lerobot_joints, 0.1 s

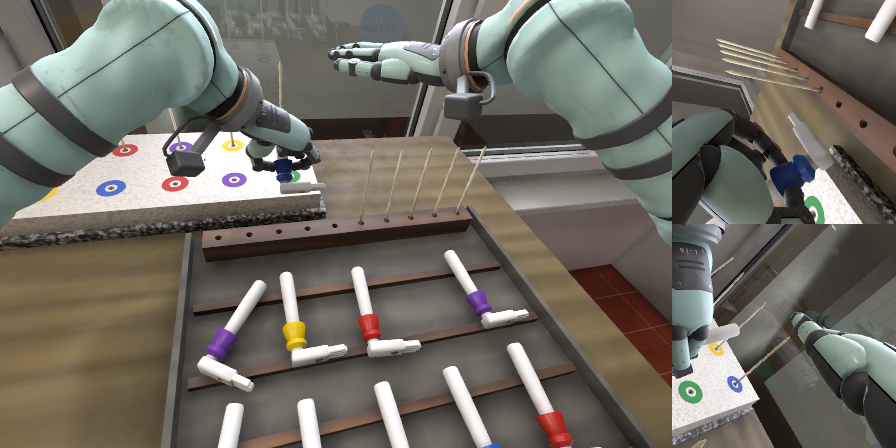R joints 85 70 -28 107 92 -76 46, 651 -172 194, 33 20 -92, 79 47 38, 25, tips 46 87 63, 22 121 81, 3 129 86. L joints 102 32 -45 80 100 -85 -8, 650 -61 115, 40 0 -92, 0 100 0, 10, tips 14 -23 90, 15 -53 91, 6 -38 53. Torso joints 73. Base. Head -14 23. Camera 288 -24 376, 67 -23 -71, -23 -97 9
{"right_j1.pos": 84.7, "right_j2.pos": 69.6, "right_j3.pos": -27.9, "right_j4.pos": 107.0, "right_j5.pos": 92.3, "right_j6.pos": -76.2, "right_j7.pos": 46.2, "right_grip.pos": 31, "right_thumb_x.pos": 46.4, "right_thumb_y.pos": 87.2, "right_thumb_z.pos": 62.5, "right_index_x.pos": 22.1, "right_index_y.pos": 121.0, "right_index_z.pos": 81.2, "right_middle_x.pos": 3.2, "right_middle_y.pos": 128.5, "right_middle_z.pos": 86.1, "left_j1.pos": 102.3, "left_j2.pos": 32.0, "left_j3.pos": -45.1, "left_j4.pos": 79.8, "left_j5.pos": 100.4, "left_j6.pos": -85.0, "left_j7.pos": -8.4, "left_grip.pos": 12, "left_thumb_x.pos": 14.5, "left_thumb_y.pos": -23.4, "left_thumb_z.pos": 90.2, "left_index_x.pos": 15.5, "left_index_y.pos": -53.5, "left_index_z.pos": 91.4, "left_middle_x.pos": 5.6, "left_middle_y.pos": -37.7, "left_middle_z.pos": 52.9, "t1.pos": 72.9, "forward.pos": 0.0, "left.pos": 0.0, "turn_left.pos": 0.0, "pan.pos": -14.2, "tilt.pos": 23.0}

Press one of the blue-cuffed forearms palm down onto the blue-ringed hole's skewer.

{"right_j1.pos": 90.0, "right_j2.pos": 66.2, "right_j3.pos": -30.5, "right_j4.pos": 102.2, "right_j5.pos": 91.2, "right_j6.pos": -79.1, "right_j7.pos": 46.3, "right_grip.pos": 31, "right_thumb_x.pos": 46.9, "right_thumb_y.pos": 87.0, "right_thumb_z.pos": 62.7, "right_index_x.pos": 22.0, "right_index_y.pos": 120.7, "right_index_z.pos": 81.8, "right_middle_x.pos": 3.2, "right_middle_y.pos": 128.1, "right_middle_z.pos": 86.7, "left_j1.pos": 103.7, "left_j2.pos": 32.2, "left_j3.pos": -43.2, "left_j4.pos": 76.7, "left_j5.pos": 94.2, "left_j6.pos": -81.6, "left_j7.pos": -15.7, "left_grip.pos": 0, "left_thumb_x.pos": 15.3, "left_thumb_y.pos": -29.2, "left_thumb_z.pos": 87.4, "left_index_x.pos": 15.8, "left_index_y.pos": -45.3, "left_index_z.pos": 87.7, "left_middle_x.pos": 5.6, "left_middle_y.pos": -37.5, "left_middle_z.pos": 53.3, "t1.pos": 73.0, "forward.pos": 0.0, "left.pos": 0.0, "turn_left.pos": 0.0, "pan.pos": -14.1, "tilt.pos": 23.0}
